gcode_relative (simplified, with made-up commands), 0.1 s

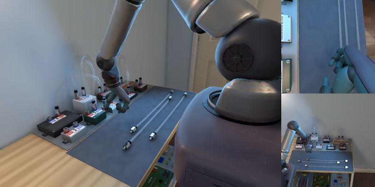R 511 -141 73, 25 36 -90, -54 -72 -44, 16, tips 17 25 107, 17 69 108, 6 44 74, -10 40 66, -22 39 60. Base. Camera 81 360 451, 46 -79 -40, -87 -49 -3

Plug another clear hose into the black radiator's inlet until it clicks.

G91 G1 X-6.3 Y6.3 Z1.4 A2.1 B2.3 C-2.4 S16.4
